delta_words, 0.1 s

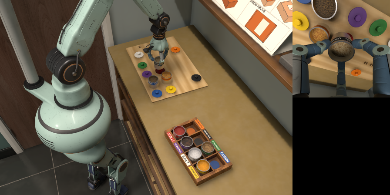R 31 971 1113, 0 100 1, -22 -1 97, 48, tips 0 -32 146, 28 16 146, -28 16 146. Base. Camera 1090, -3 75 66, 100 4 0

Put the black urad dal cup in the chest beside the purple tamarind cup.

R right 19 near 50 tipnear 1 cw 3 close 15t500515495i480489492m520489492 B500500500
